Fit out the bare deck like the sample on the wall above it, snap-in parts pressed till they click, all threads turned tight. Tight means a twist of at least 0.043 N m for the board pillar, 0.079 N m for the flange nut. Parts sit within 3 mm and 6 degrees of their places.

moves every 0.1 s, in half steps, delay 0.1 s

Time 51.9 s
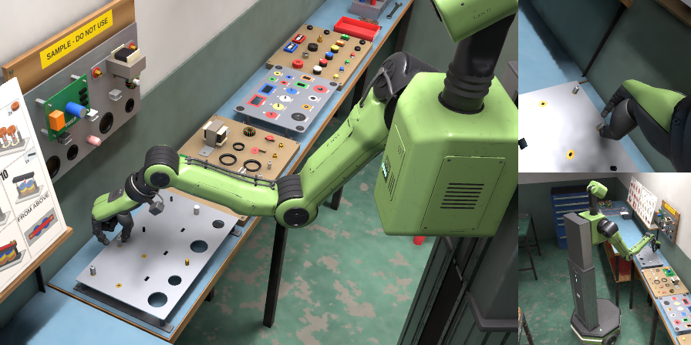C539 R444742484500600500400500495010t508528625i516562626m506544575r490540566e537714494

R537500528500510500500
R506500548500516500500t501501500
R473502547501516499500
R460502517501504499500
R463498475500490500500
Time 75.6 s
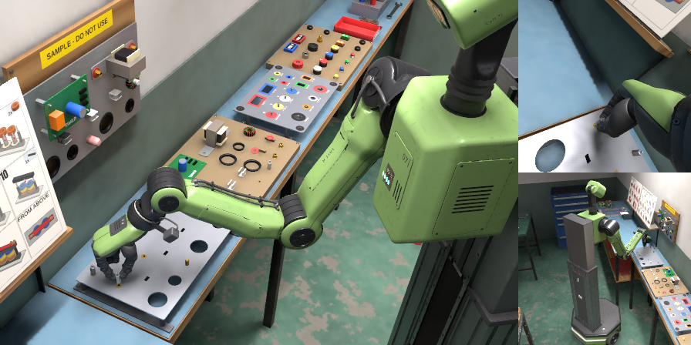C539 R449738458500600500403500476000t515535624i516555626m506544566r490542558e538718482

Rt501505499i501495498m500499502
hold
hold
R499502501
R497504503
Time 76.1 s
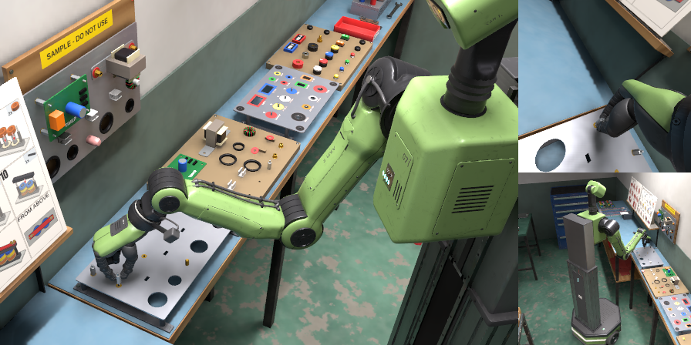C539 R450739458500600500403500476000t515534624i516555626m506544568r490541559e538718482

hold
R499504501
R500504500
R500506500
R499506499
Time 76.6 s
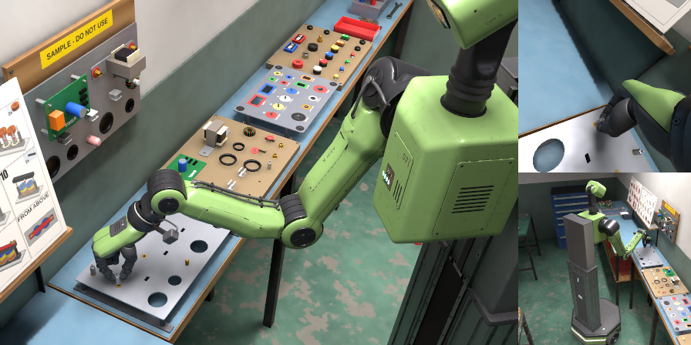C539 R449740459500600501403500476000t515534624i516555626m506544568r490541559e538718483

R500508500
hold
hold
hold
R501498499t501507498i501494498
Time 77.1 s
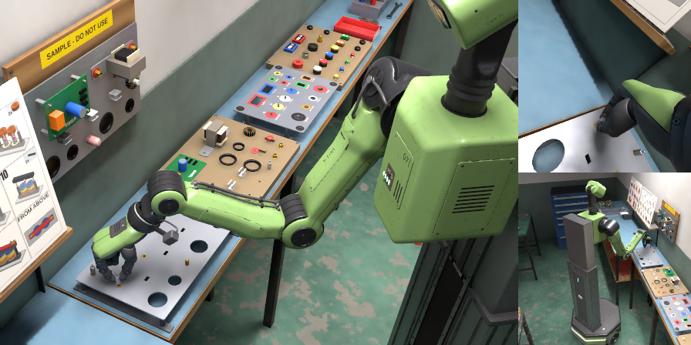C539 R449740459500600501403500476000t515534624i516554626m506544568r490541559e538718483

R501490499t501508498i501493498m500500499
Rt501507498i501494498r500501499
R500496500t501505499i501495499r500501500
Rr500500501
Rm500500501
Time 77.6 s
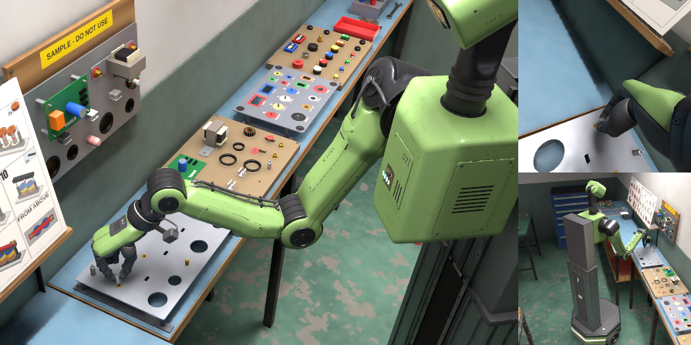C539 R449739459500600501403500476000t515535624i517555626m506544567r490542559e538718482

Ri500495498
hold
hold
hold
R499500499
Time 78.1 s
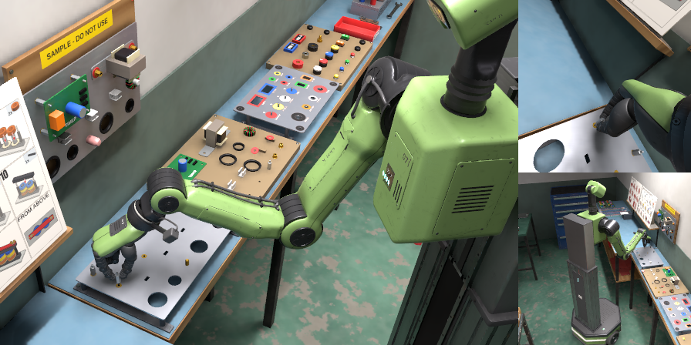C539 R449739459500600501403500476000t515534625i516555626m506544568r490541560e538718482

hold
R499502499
R500506500
R500506500
R500506500
R500506500
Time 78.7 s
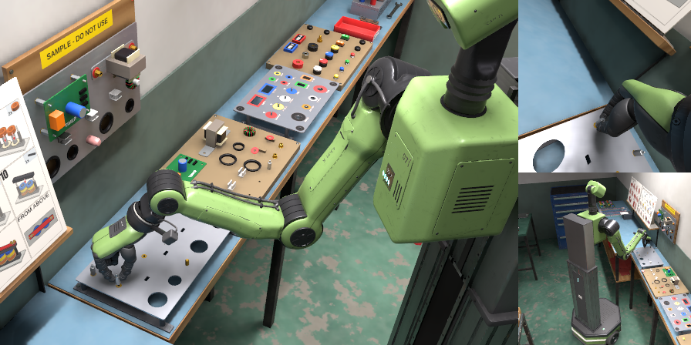C539 R449740459500600500403500476000t515534625i516555626m506544568r490541560e538718482

hold
hold
hold
R500502500t500503499i500498499
Rt500501500i500501500
R500502500t500498500i500502500
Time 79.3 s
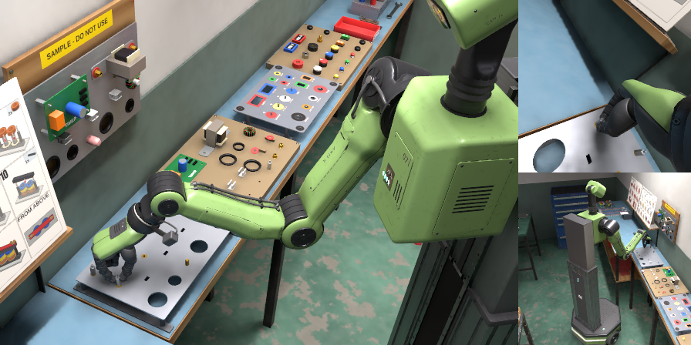C539 R449741459500600501403500476001t515534625i516554626m506544568r490541560e538718483

Rt500498500i499503500
Rt500496500i499504500
Rt500496500i499507500m500500502r500500501
R503504508500504500500t500498500r500499503
R504508516500506500500t500502499m500500502r500499504
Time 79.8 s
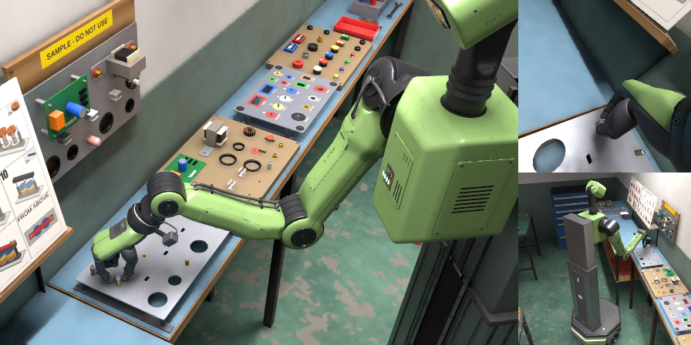C539 R449741459500600500403500476008t515529625i516560625m506544569r490541561e538718483

R489508500500502500500m500500502r500499504
R474504478500496500500m500500502r500500503
R498500465500490500500t500501500m500500502r500500502
R531498466499486501500m500500502
R541500498499498501500t506508499m500500502
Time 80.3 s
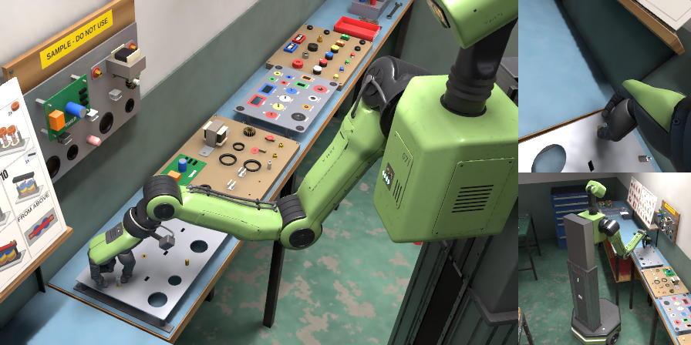C539 R449742456500600500404500473011t512527625i515563625m506544572r490540566e537717481

R530500538500512500500t502503500
R496500550500518500500m500500501
R465502541501516499500i500496499
R458502503501502499500i500494499
R470500462500488500500i500498500
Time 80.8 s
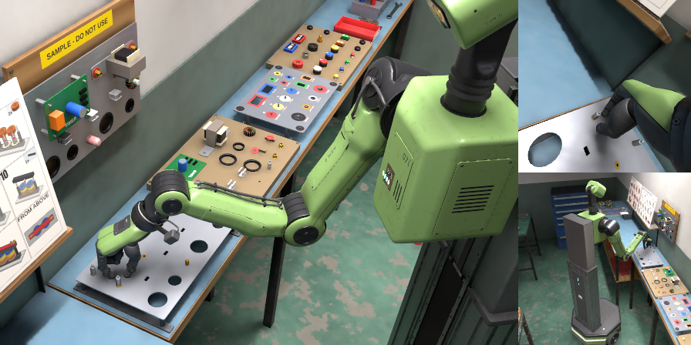C539 R449742463500600500402500482006t515532625i515563625m506544574r490540566e540719485

R505498449500484500500
R537498460500484500500
R545500497499498501500t511504500
R531500534500512500500
R495500548500516500500t501500500
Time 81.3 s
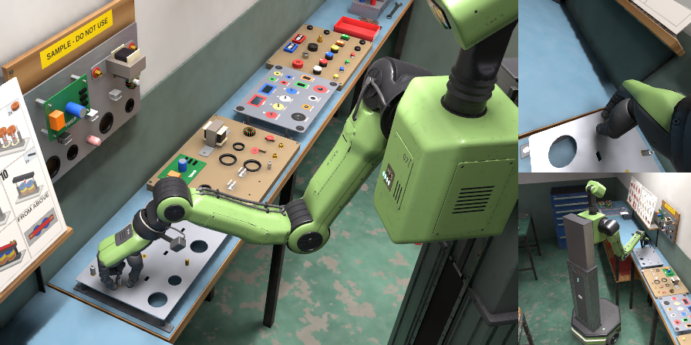C539 R453742457500600500403500474006t515532625i515562626m506544574r490540566e541719481

R463502543501516499500
R458502509501504499500t499499500
R470498465500490500500
R505498449500484500500
R537498460500484500500
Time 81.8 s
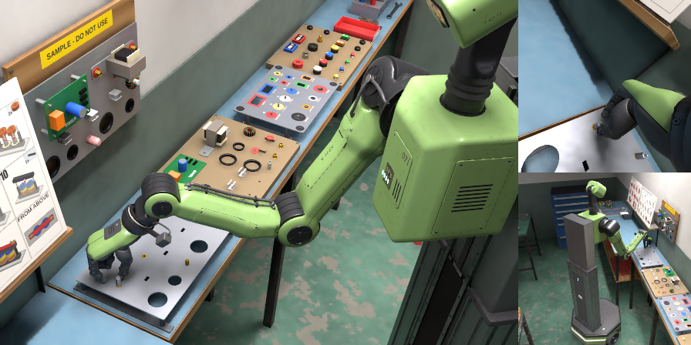C539 R446742458500600500403500476010t509528625i515562626m506544574r490540566e536717483

R544500498499498501500t510505500
R531500537499510501500
R495500548500516500500t501501500
R463502543501516499500
R458502509501504499500t499500500i499494498
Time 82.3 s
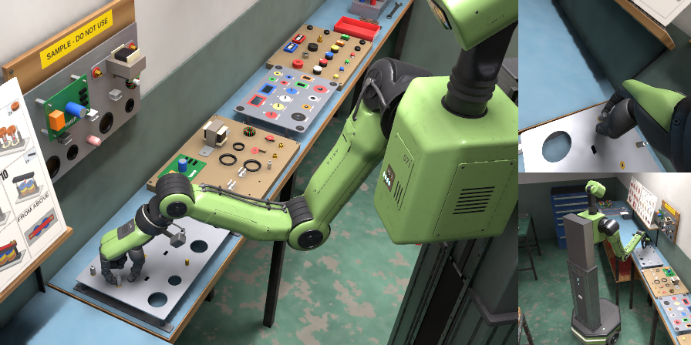C539 R451742461500600500402500480008t516531624i516564626m506544574r490540566e542720484

R470500465500490500500i500499499
R505498449500484500500
R537498460500484500500
R544500498499498501500t511504500
R530500535500512500500
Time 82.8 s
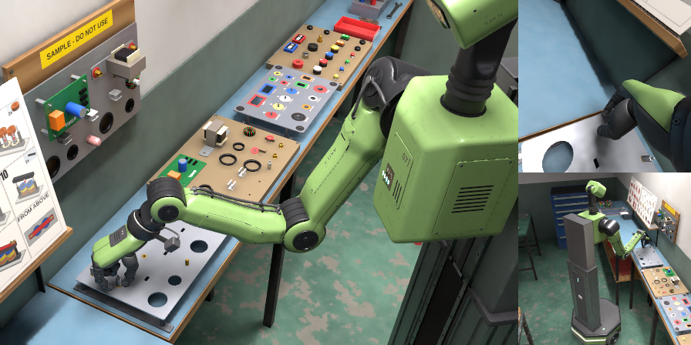C539 R451742455500600500404500471008t513530625i516561625m506544574r490540566e539718480

R496500547500516500500t501501500
R465502541501516499500i499498500
R459502507501504499500i499495499
R470498465500490500500t499500500
R505498449500484500500
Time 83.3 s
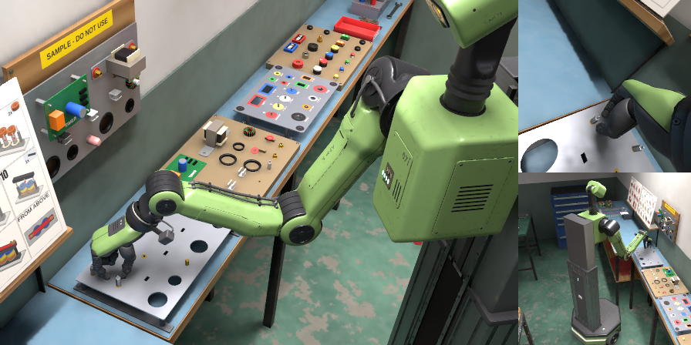C539 R447742461500600500402500479007t515531625i515562625m506544574r490540566e538718485

R537498460500484500500
R544500498499498501500t510505500
R530500535499510501500
R495502548500516500500t501501500
R463502543501516499500i500498500
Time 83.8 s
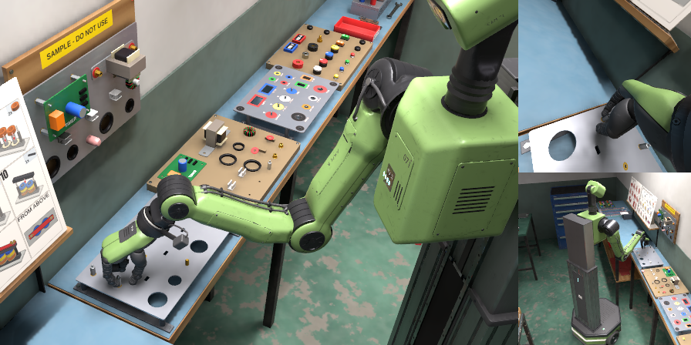C539 R453742458499600499403499476008t516532624i516567626m506544574r490540566e543720482

R459502507501504499500i500495499
R470498465500490500500
R505498449500484500500
R537498460500484500500
R544500498499498501500t510505500
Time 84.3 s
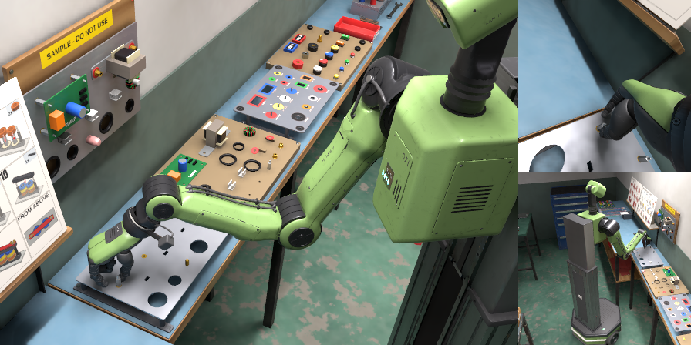C539 R449742456500600500404501473010t508527625i515562625m506544574r490540566e537717481

R530500535500512500500t504503499
R496500547500516500500
R465502541501516499500t500499500
R459502507501504499500t499499500
R470498465500490500500
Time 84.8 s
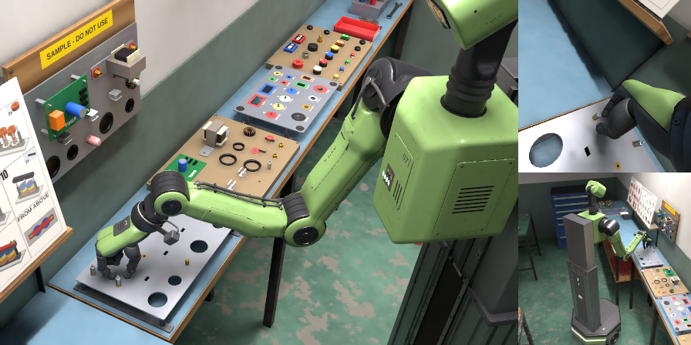C539 R449742462500600500402500481006t516532624i515562625m506544574r490540566e540719485

R504498450500484500500
R537500460500484500500
R544500498499498501500t510505500
R530500535499510501500
R495500548500516500500t501501500
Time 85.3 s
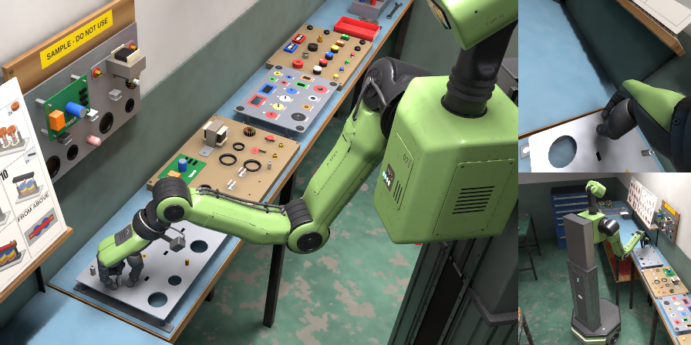C539 R453742457500600500403500474007t515531624i515562625m506544574r490540566e541719481

R465502541501516499500
R459502507501504499500
R470498465500490500500
R505498449500484500500
R537500460500484500500
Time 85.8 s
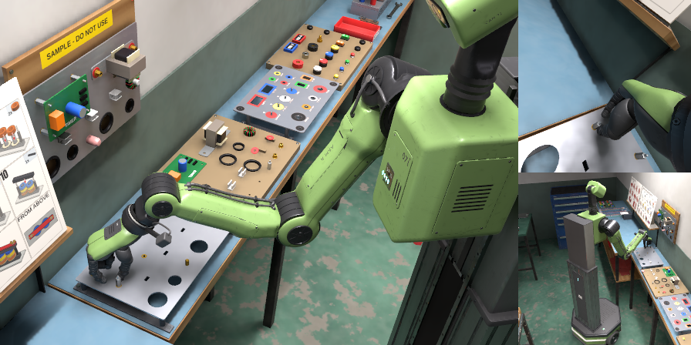C539 R446742458500600500403500476010t509528624i515562625m506544574r490540566e537717483

R544500498499498501500t510504500
R530500535500512500500
R496500547500516500500t501501500
R465502541501516499500
R459502507501504499500
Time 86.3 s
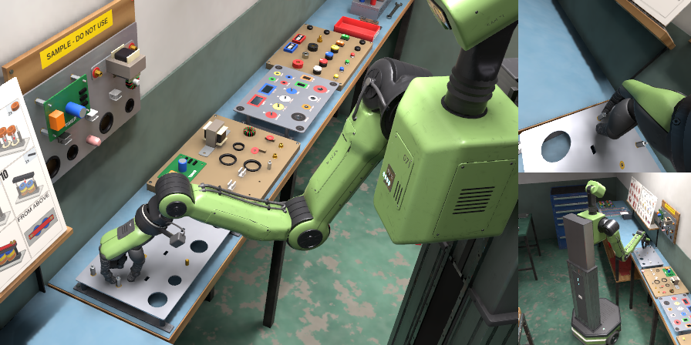C539 R451742461500600500402500480007t516532624i515564626m506544574r490540566e542720484

R470498465500490500500
R505498449500484500500t499500500
R537498460500484500500
R544500498499498501500t510505500
R530500535499510501500
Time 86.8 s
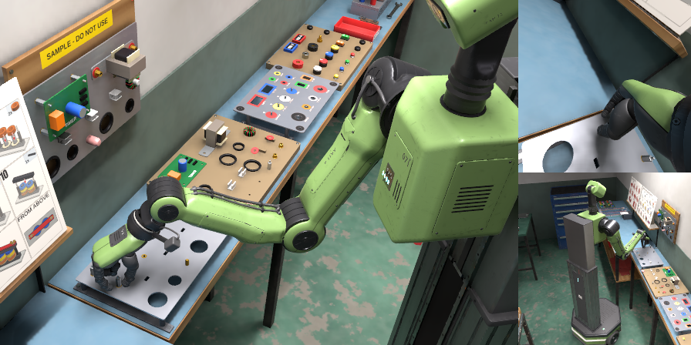C539 R451742455500600500404500471008t513530624i515562625m506544574r490540566e539718480

R496502547500516500500t501501500
R466502545501518499500
R472502534
R489498511500504500500
hold
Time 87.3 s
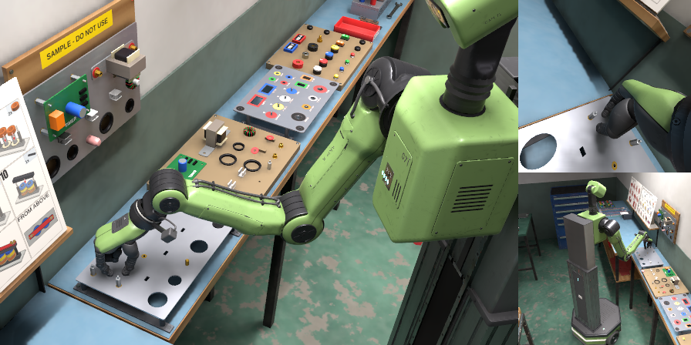C539 R449742464500600500401500483006t515532624i515562625m506544574r490540566e539719486

hold
R487502476500492500500
R480502455500486500500
R504500450500482500500
R537498460500484500500
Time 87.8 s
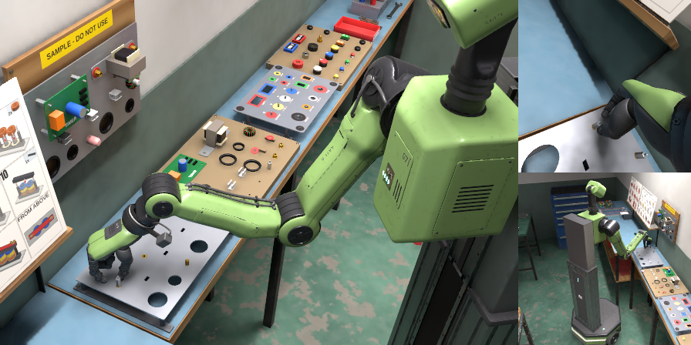C539 R446742458500600500403500476009t511529625i515562625m506544574r490540566e537717483

R545500494500498500500t509502500
R533498532500510500500t507503500
R496500550500518500500t501501500
R463502543500516500500
R455502517503504500500t499499500
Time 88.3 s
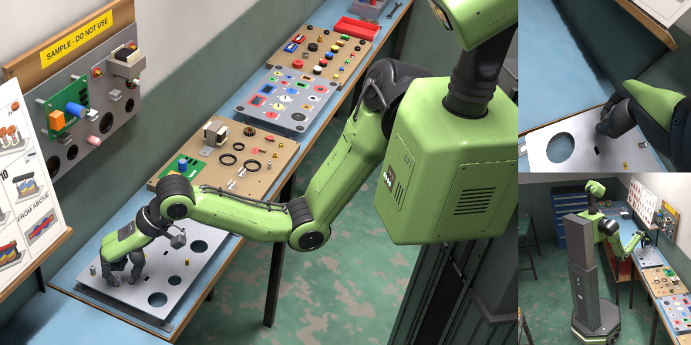C539 R451742459500600500402500479007t516532624i516564626m506544574r490540566e542720483

R469500475500492500500
R505498452500484500500
R537498457500484500500t501501500
R544500496500498500500t509503500
R533500532500510500500t506503500
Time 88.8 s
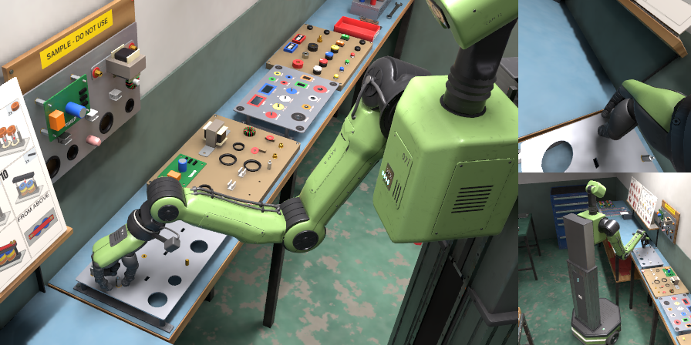C539 R451742455500600500404500472008t513530625i515562625m506544574r490540566e539718480

R503500531500510500500t501501500
R480502514500506500500
R475502503501500499500
R480502494501496499500
R486500492500498500500
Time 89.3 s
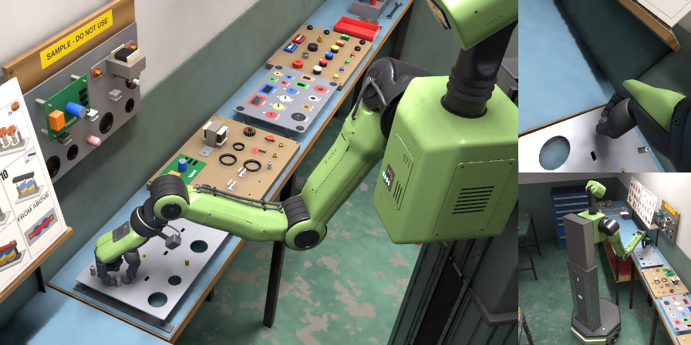C539 R450742458500600500403500476006t515532625i515561625m506544574r490540566e540719483

R487500496
R486498497
R483500500i500501500
R483500500t500506499
R484500499
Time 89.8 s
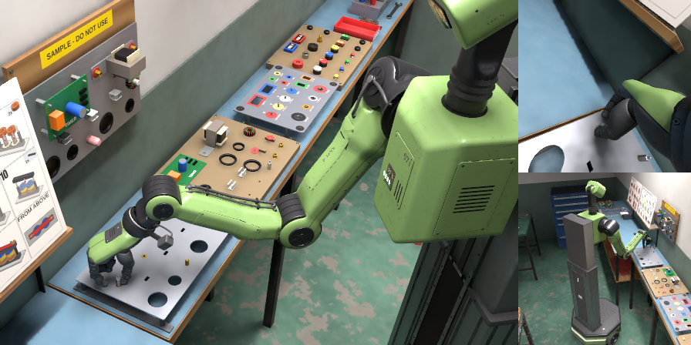C539 R447742457501600500403501476014t516524626i515562625m506544574r490540566e537717482

R487500499499502501500t499512497
Rt499516496
R493502501t499519496
Rt499521495
Rt499522495
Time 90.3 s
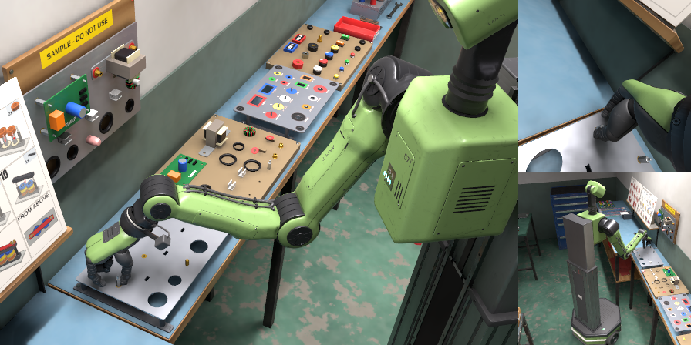C539 R446742457501600500403501477016t516521626i516562625m506544574r490540566e536717482

R491500497t499524494
R490500496500498503500t499525494
R490500493t499527493
R489500492499498501500t500528493
R487500490500498500500t501529492
Rt502530491
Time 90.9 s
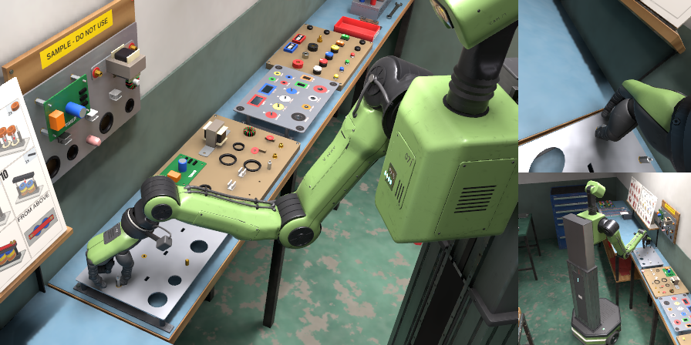C539 R447743457501600500403501476015t513523625i516562625m506544574r490540566e536717481

R486500494500498503500t503532491
Rt504533490
Rt504534489
Rt505535488
R484498490
R484498487t505535488
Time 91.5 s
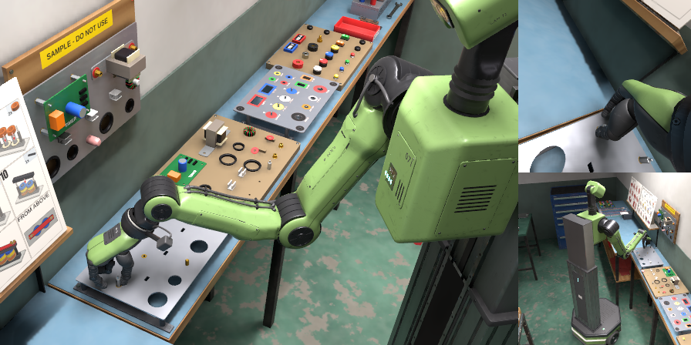C539 R447743457501600501403501475013t513525625i516562625m506544574r490540566e536716481

R484498487499498504500t505535488
R483498486
R483498483499498501500t507535488
R484498482499496501500
R491498480499496504500t509536488
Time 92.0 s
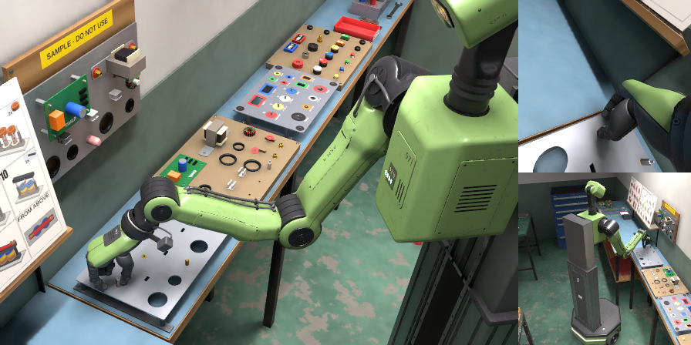C539 R447743455502600500404502473013t511525625i516562625m506544574r490540566e536716480

R508502486500494503500t503518492
R525502500500498500500t499485506
R527496515500502500500t497478508i500498500
R516498527500508500500t497479507
R500500531500512500500
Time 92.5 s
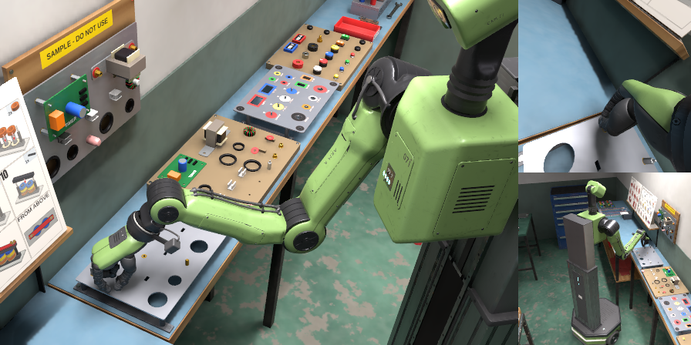C539 R450742455500600500404500472000t516540622i515563625m506544574r490540566e539718480

R496500521t499495501
hold
hold
hold
R499480504499502499500t500495500i499504500
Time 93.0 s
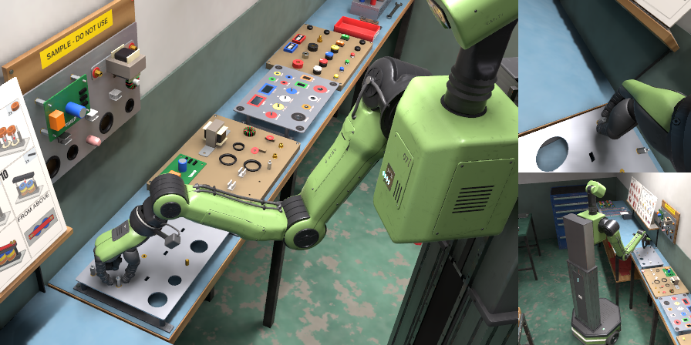C539 R450742458500600500403500476006t515532624i515562625m506544574r490540566e540719483

R503460514497508497500t500494500i499505500
R523466548494526494500
R543484585491544492500
R554496604491554492500i500501500
R557498610494556492500
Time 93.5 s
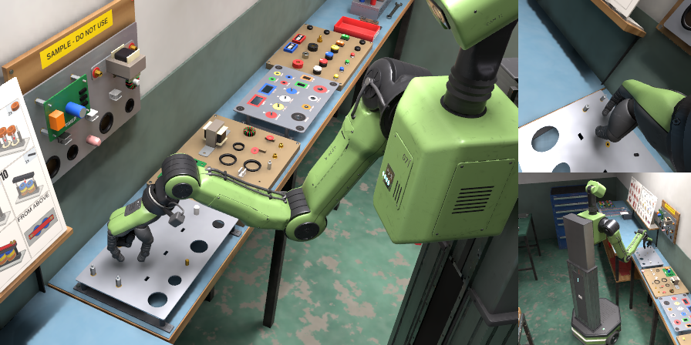C539 R456736471503600495400503501014t515526624i515567625m506544574r490540566e541720490

R557498610497558494500
R559498609500558494500
R557498604501554496500
R553498597504550499500
R541500578504540499500
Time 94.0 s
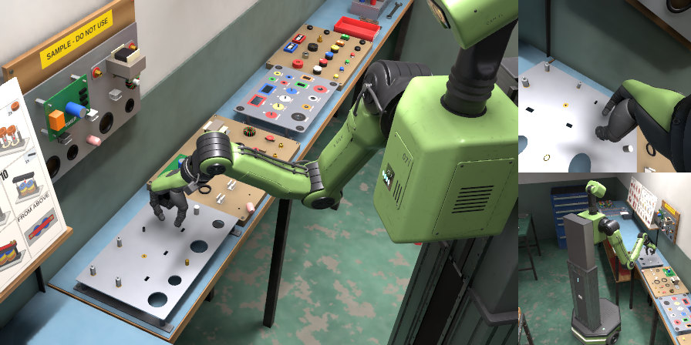C539 R472735500503600491414507551014t515526624i515567625m506544574r490540566e552720515

R529500554504528499500
R513498527504514499500
hold
hold
hold
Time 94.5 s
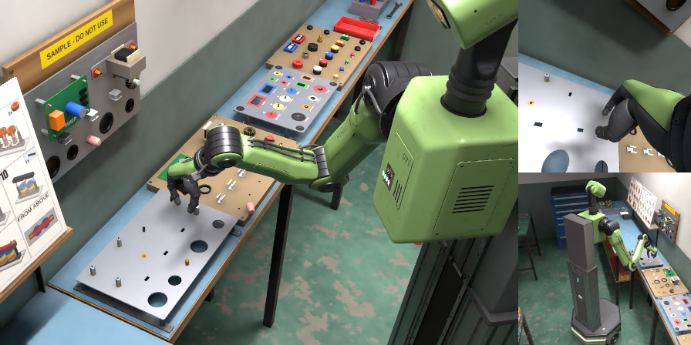C539 R478735509503600493425507565014t515526624i515567625m506544574r490540566e556717526

R500500500500500500500 B500500496
B500500485
B500500470
R501500501 B500500454
R503500503 B500500442
B500500435
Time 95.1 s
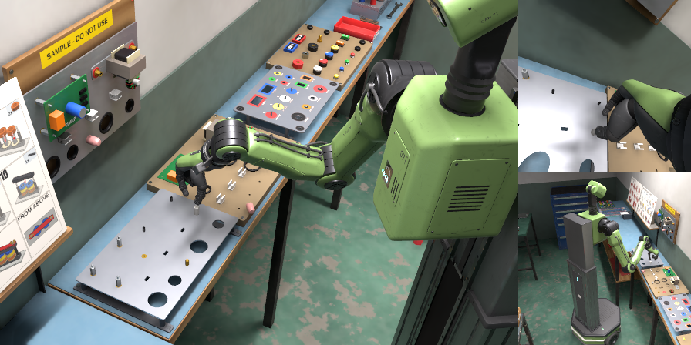C539 R483735519502600493430506571014t515526624i515567625m506544574r490540566e562717530

B500500432
B500500432
B500500436
B500500444
B500500455
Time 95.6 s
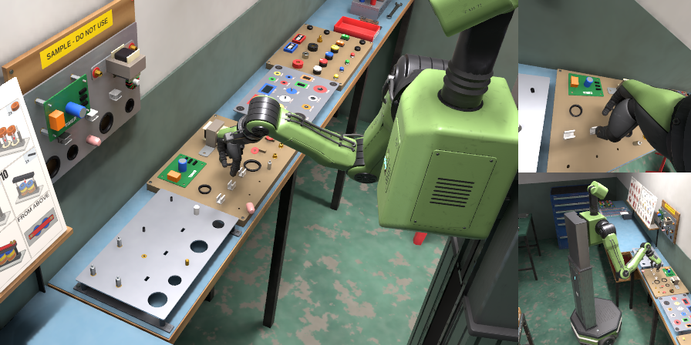C539 R503735547500600493450506587014t515526624i515567625m506544574r490540566e583717537

B500500469
B500500485
R499500499
hold
hold
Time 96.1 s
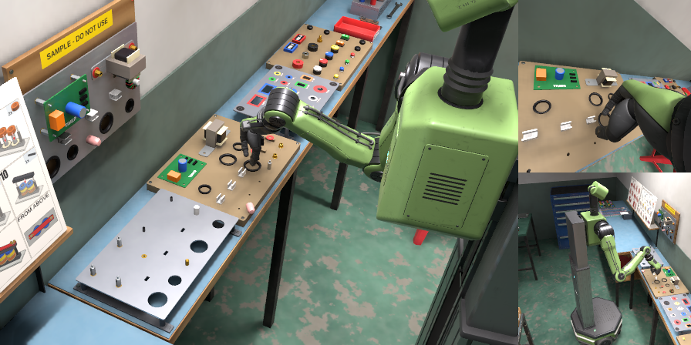C539 R513735556499600493459506591014t515526624i515567625m506544574r490540566e591717538

hold
R516500510500514500500
R533500524500528503500
R550502535503538503500
R557506542506538503500
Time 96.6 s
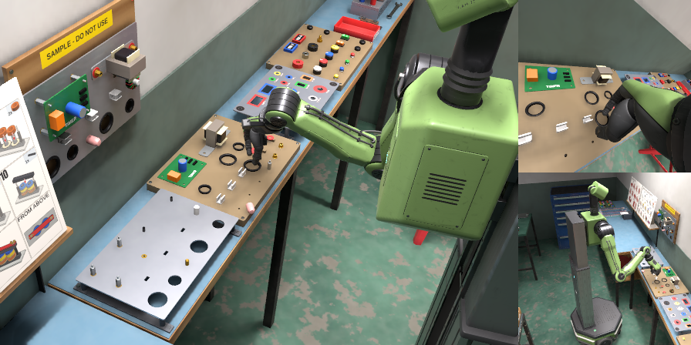C539 R516735558498600493469506595014t515526624i515567625m506544574r490540566e593716540

R551512536508518497500
R537516528510498493500
R518510515507494493500
R506502506
R500500500
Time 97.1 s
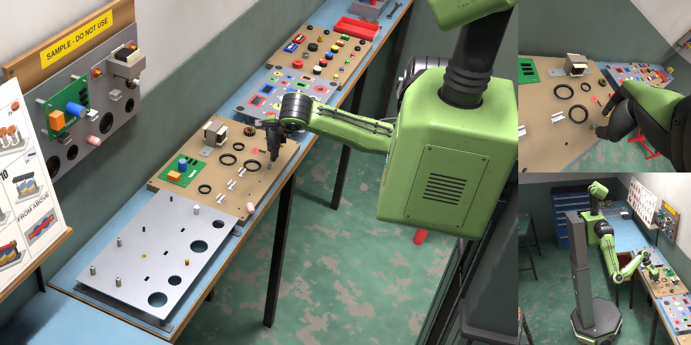C539 R527738567499600500482500598014t515526624i515567625m506544574r490540566e604711547

hold
hold
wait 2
R499510496500492500500
R497518492500484500500
R499524493500482500500
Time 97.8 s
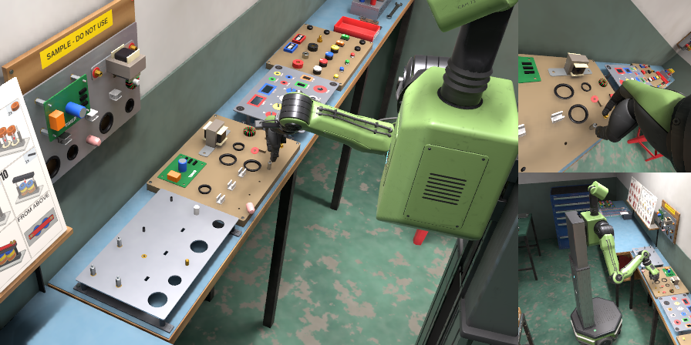C539 R527739567500600500480500598014t515526624i515567625m506544574r490540566e605711547

R499524496500486500500
R499522499500490500500
R500520500500492500500
R500512500
R501504499500498500500
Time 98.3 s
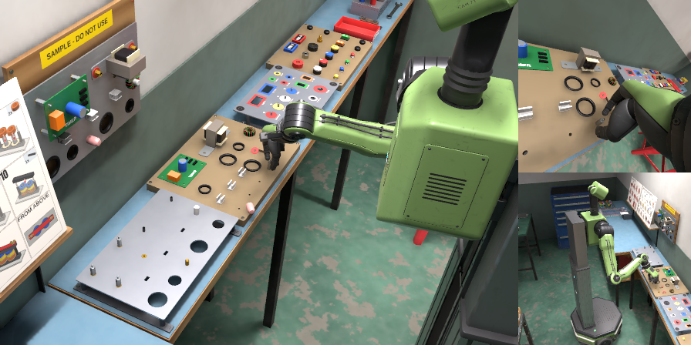C539 R527745566500600500468500595014t515526624i515567625m506544574r490540566e609711546

hold
hold
Rt500503500i500496500
Rt500504500i500495500
Ri500495500
Rt500503500i501494500
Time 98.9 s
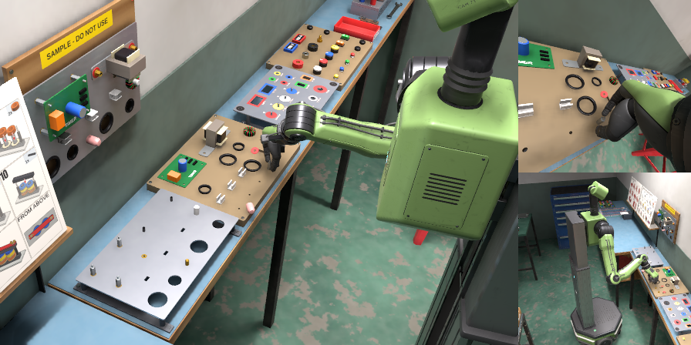C539 R527746566500600500467500594011t515528624i515564626m506544574r490540566e609711546

Rt500503500i501494500
Ri501494500
Rt500503501i500494500
Rt500503501i500494500
Rt500504500i501494499
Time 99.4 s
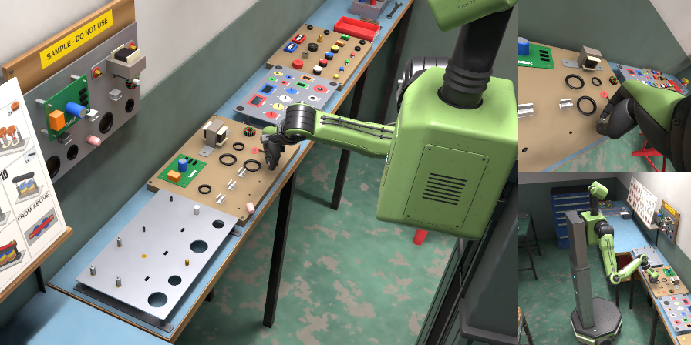C539 R527746566500600500467500594003t515532624i516556626m506544574r490540566e609711546

Ri501496499
Rt501507497i502492497m500500498r500500498
Ri501493497m500500497r500500497
Rt501509498i501491497m500500497
Rm500500497r500500497
